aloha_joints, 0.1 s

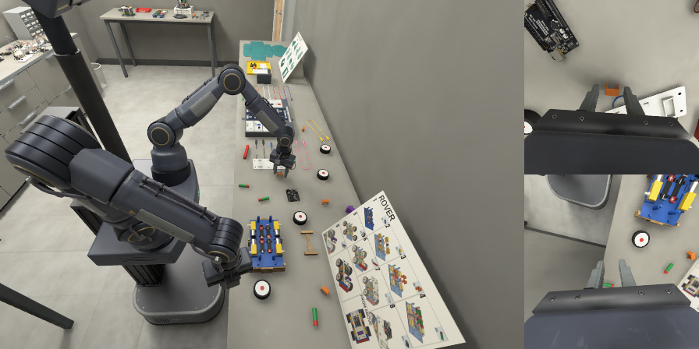R joints -31 5 -54 116 -18 54 58, 334 -358 190, 0 0 -100, 95 32 0, 26. L joints -5 53 -11 84 -16 44 71, 546 212 24, 0 0 -100, -88 47 0, 44. Torso joints 524. Base. Camera 379 -607 853, 7 70 -71, 100 -5 4
[-0.085, 0.929, -0.197, 1.461, -0.279, 0.763, 1.246, 0.40, -0.549, 0.082, -0.945, 2.032, -0.312, 0.949, 1.020, 0.24, 0.524, 0.000, 0.000, 0.000]

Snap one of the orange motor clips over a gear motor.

[-0.087, 0.929, -0.197, 1.462, -0.279, 0.763, 1.246, 0.04, -0.549, 0.082, -0.945, 2.032, -0.311, 0.949, 1.020, 0.24, 0.524, 0.000, 0.000, 0.000]
